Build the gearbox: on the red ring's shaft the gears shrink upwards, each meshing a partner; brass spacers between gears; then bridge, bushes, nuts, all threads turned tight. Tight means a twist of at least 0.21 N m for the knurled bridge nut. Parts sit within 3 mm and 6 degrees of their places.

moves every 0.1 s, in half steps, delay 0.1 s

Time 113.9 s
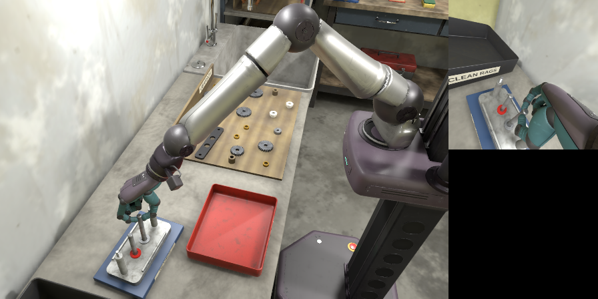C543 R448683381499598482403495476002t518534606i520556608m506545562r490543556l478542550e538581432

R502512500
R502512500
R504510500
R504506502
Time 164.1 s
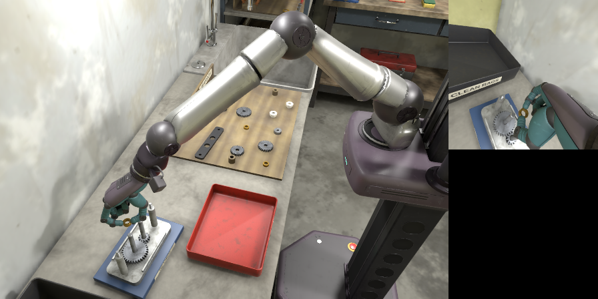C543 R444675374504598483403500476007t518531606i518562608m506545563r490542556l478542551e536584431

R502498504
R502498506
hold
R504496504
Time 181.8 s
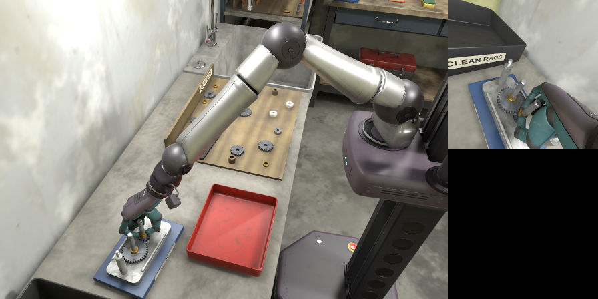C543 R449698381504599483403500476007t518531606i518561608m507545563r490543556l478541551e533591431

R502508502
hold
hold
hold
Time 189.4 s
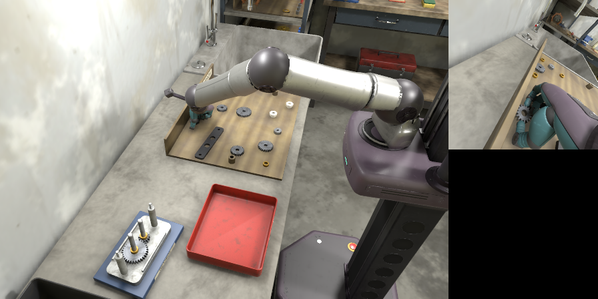C543 R474709513483599504524500597018t517522606i517567607m507544574r490540566l478539559e527605432

Rt500501500i500499500
Rt500504500i500499499m500500499r500500499l501500499
Rt500506499i500498498m500500497r500500497l501500497
R502498500i501497498
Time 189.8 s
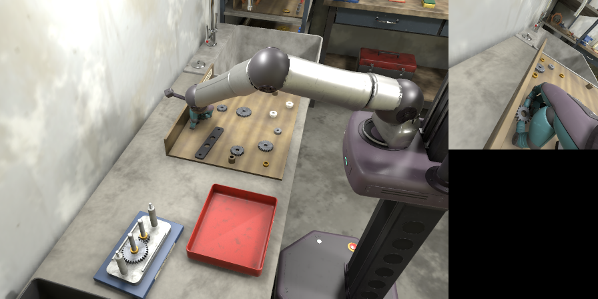C543 R474710513483599504524500597016t517524606i517566607m507544573r490540565l479539558e527605432

R502492502t500503499i501495498m500500497r500500497l501500497
R502480502i501494499m500500497r500500497
R500470502t500501500i501496500m500500497r500500497l500501498
R502460500t499500500i500497500m500500497
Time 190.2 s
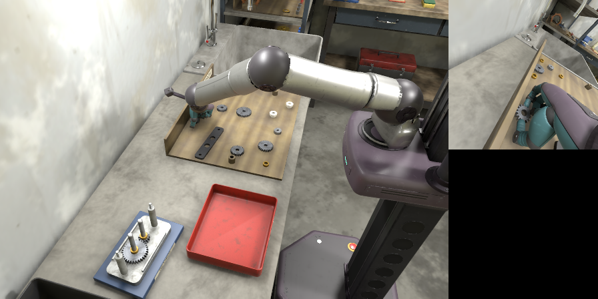C543 R474707513483599504524500597015t517525606i518566608m507544568r490540561l479539555e528603432

R502456500i500497499r499501499
R502460500l500501500
R502476502t500501499m500500501
hold
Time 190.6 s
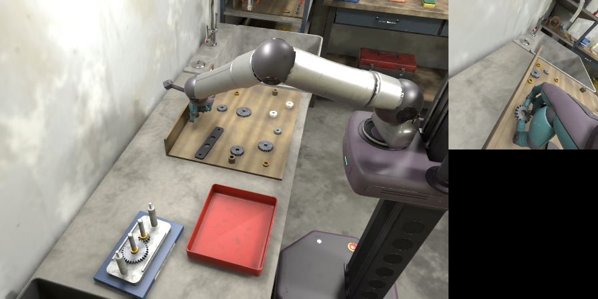C543 R474701513483599504524500597016t517524607i517566608m507544567r490541560l479541554e529599431

hold
hold
R499480490
R496462476500498500500
R493448454500486500500
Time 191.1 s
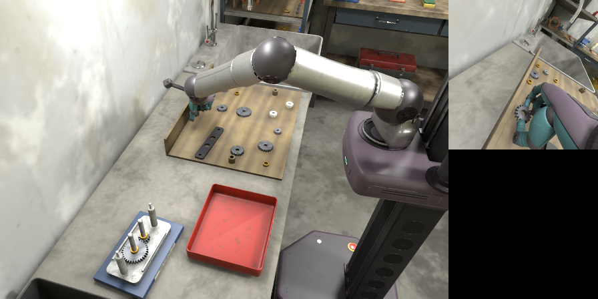C543 R474699512483599504524500597016t517524606i517566608m507544568r490541560l478541554e530597430

R490448439500474500500
R485452425500462500500
R483456419500458500500
R483462417500456500500
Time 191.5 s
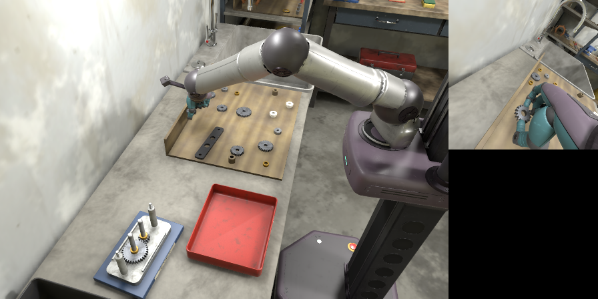C543 R471690501483599501507500600016t517524606i517566608m507544568r490541560l478541554e536587423

R485464417500456500500
R485468417500456500500
R485470417498456502500
R483472417498458502500
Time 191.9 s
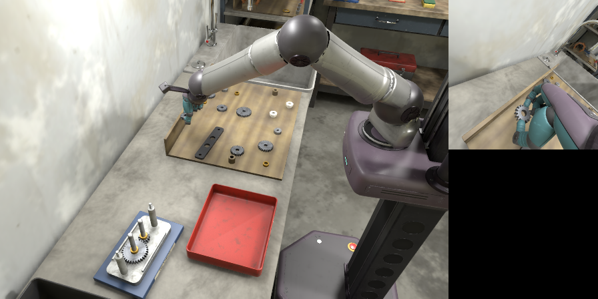C543 R468684485484599497479500598016t517524606i517566608m507544568r490541560l478541554e542578418

R483474417498458500500
R483474417500456500500
R483476417500456500500
R485476417500456500500
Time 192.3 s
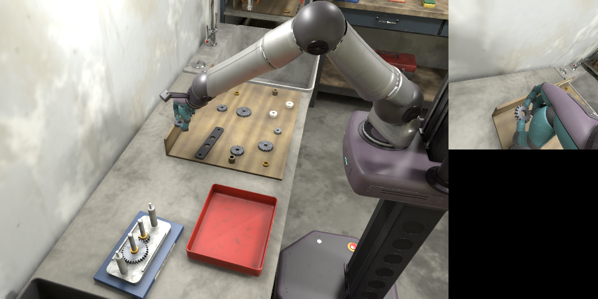C543 R465679469485599492454500589016t517524606i517566608m507544568r490541560l478541554e548571417

R485478417500458500500
R485480417498456500500
R483480417498456500500
R483480419498456500500
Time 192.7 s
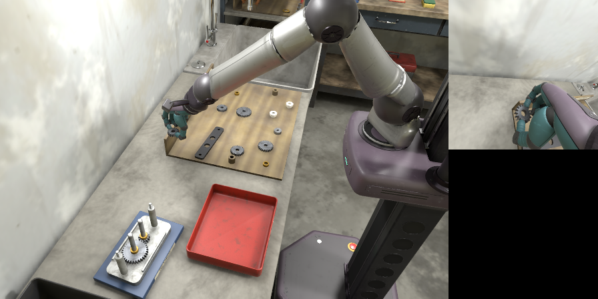C543 R461676453488599488431500573016t517524606i517566608m507544568r490541560l478541554e552566420

R483480417500456502500
R483482417500458502500
R483484417498458500500
R483486417498456500500e497494552
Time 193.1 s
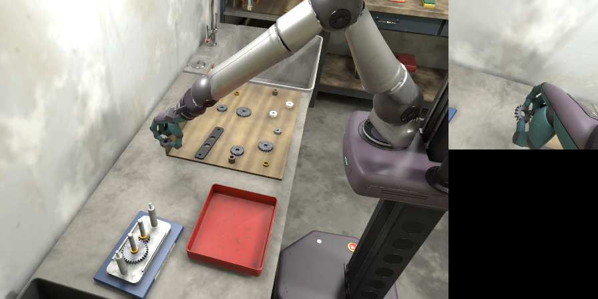C543 R458673438491599486414500551016t517524606i517566608m507544568r490541560l478541554e554564425

R483484419498456500500e494500555
R483486417500456500500t499501499i501496498e489504551
R483488417500458500500e485512549
R483490417498456502500e479518549
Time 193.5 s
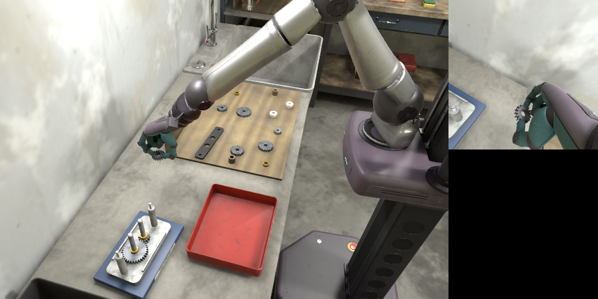C543 R455670422496599484403500526016t516524606i517566608m507544568r490541560l478541554e552564434

R483492417498456502500e475526548
R483492417498456500500e471532546
R485496417498458500500e465540542
R485500417498458500500
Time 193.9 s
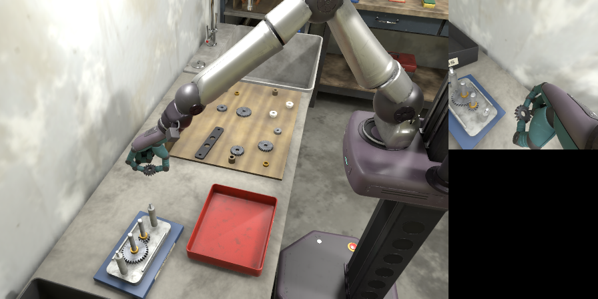C543 R451669407501599483400500499016t516524606i518566608m507544568r490541560l478541554e547569442

R485504417498458500500
R485510423500464500500
R486516433500472500500
R491524448
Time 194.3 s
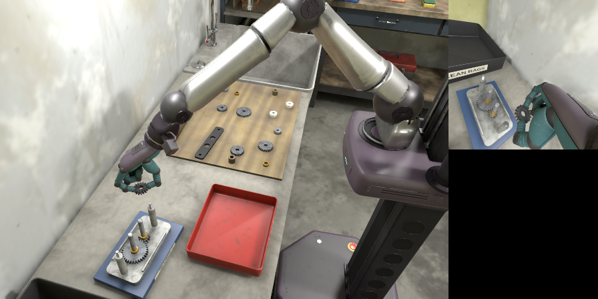C543 R448671392505599484403501474016t516524606i518566608m507544568r490541560l478541554e540578445

R496526468498492502500
R499518486498498502500
hold
hold
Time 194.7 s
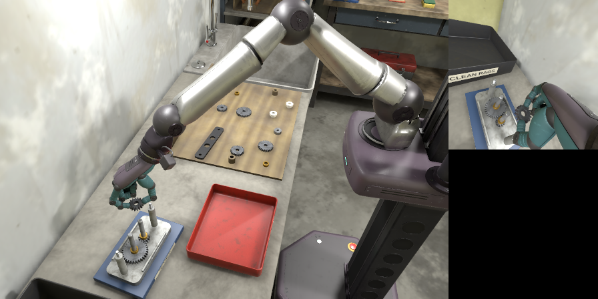C543 R447675386505598483405500469016t516524606i518566608m507544568r490541560l478541554e538582444

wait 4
R502496504
hold
hold
hold
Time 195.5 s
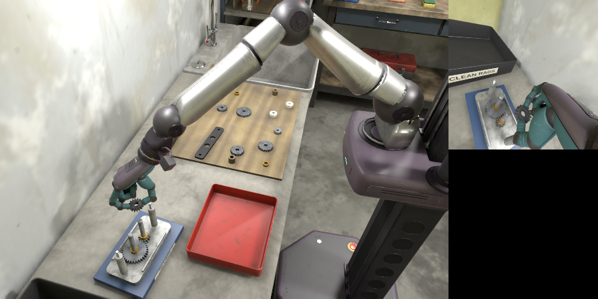C543 R447675386505598483405500469016t516524606i518566608m507544568r490541560l478541554e538582444

R511504479
R517510459
R517516461
R509520481
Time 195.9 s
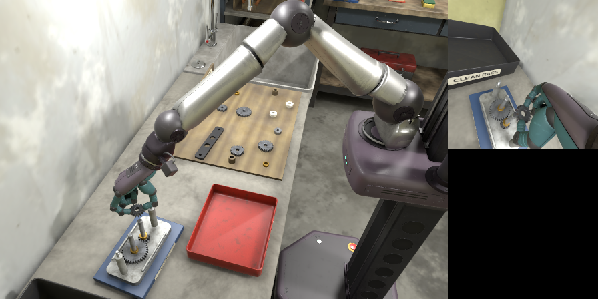C543 R448677381505598483405500469016t516524606i518566608m507544568r490541560l478541554e538582439

R504520500
R502518502
R502514502
R504514500
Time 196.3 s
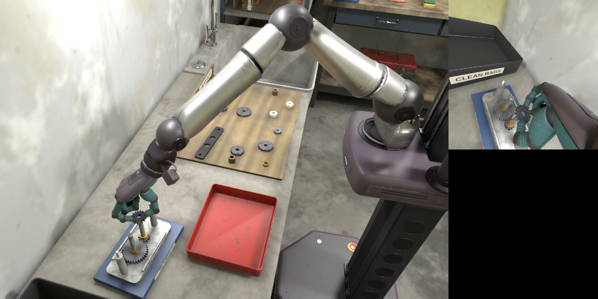C543 R449680380505598483405500469016t516524606i518566608m507544568r490541560l478541554e537583439

R502512502
R502514502
R502524502
R502538502t501501500i500497499
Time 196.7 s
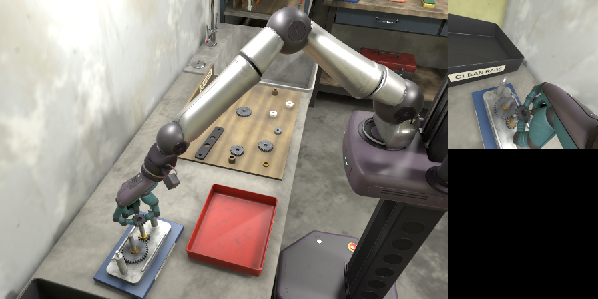C543 R449684380505598483405500469016t516524606i518566608m507544568r490541560l478541554e536585438

R502548502
R502550502
R502542502
R504534502
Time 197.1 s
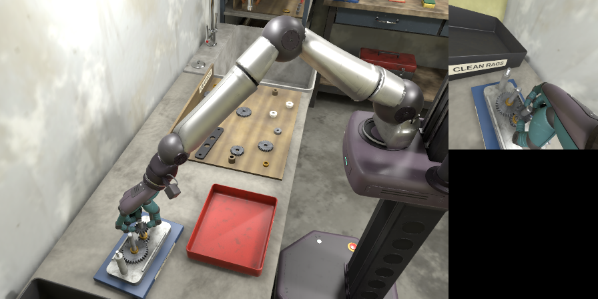C543 R449693381506598483405500469016t517524607i517566608m507544568r490541560l478541554e533590437

R502524502
R502516502
R502510502
R502506500
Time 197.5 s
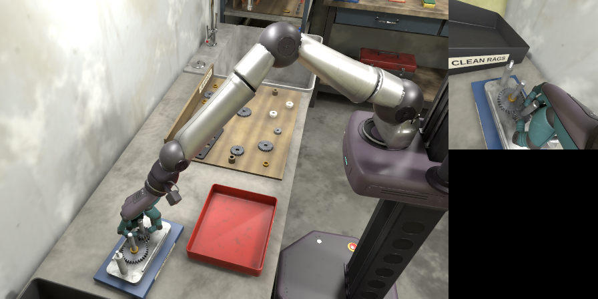C543 R448697381505598483405500469016t517524607i517566608m507544568r490541560l478541554e532592436

hold
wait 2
Ri500498499
R502496502t500501500i500499500
Rt500499500i500501500
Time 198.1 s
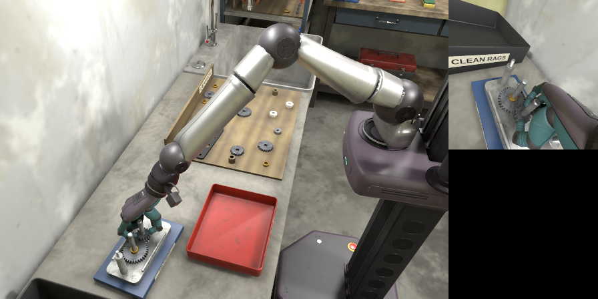C543 R448697380505598483405500469016t517524607i517566608m507544568r490541560l478541554e532592436

R502494502t500496500i500503500
R502488502t499494500i499505499
R504478502t499496500i499505500
R504462502t499500500m500500503r500500502l500499502
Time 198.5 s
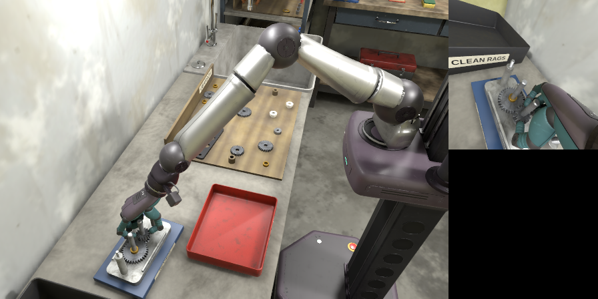C543 R448696380505598483405500469023t517519607i517570608m507544568r490541560l478541554e532591436

R502446502i500502500m500500505r500501503l501498503
R502428502r500501503
R502414502m500500503r500500502l501499502
R504408502r500500502l500500502
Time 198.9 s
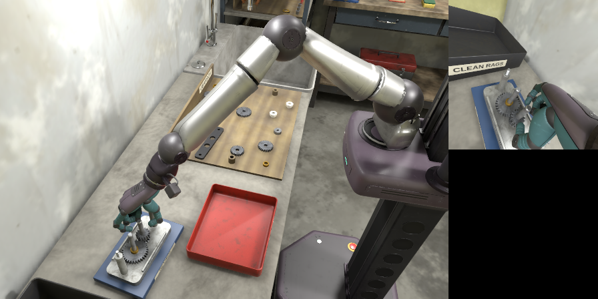C543 R448686380505598483405500469024t516520607i517573608m507544572r490541563l479539557e536585438

R504412502
R502438502r500500502
Rm500500501r500499501l500500501
hold
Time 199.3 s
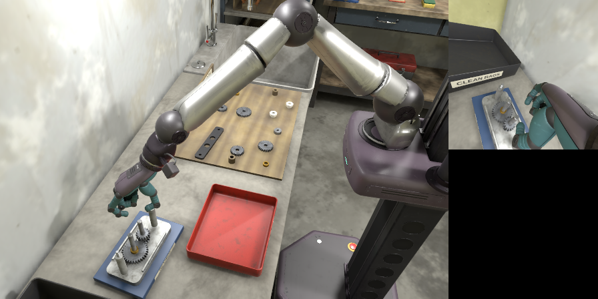C543 R449673381505598483405500469024t516520607i517573608m507544574r490541565l479539559e539579439

R502498500
hold
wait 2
Rt501500501i500501502
Rt501496508i500508510m499501511
